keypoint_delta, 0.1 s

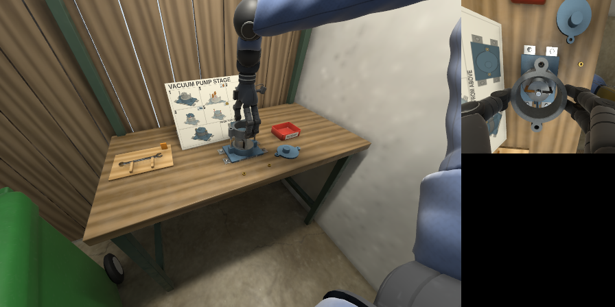R 54 341 596, -1 100 -1, 39 0 -92, 90, tips 0 -56 176, 15 56 178, -15 56 178. Base. Head -13 39. Camera 473, 0 63 77, 100 0 0

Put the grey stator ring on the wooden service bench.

R500490499505501487494501514t500525497i500479498m500480498 B500500500
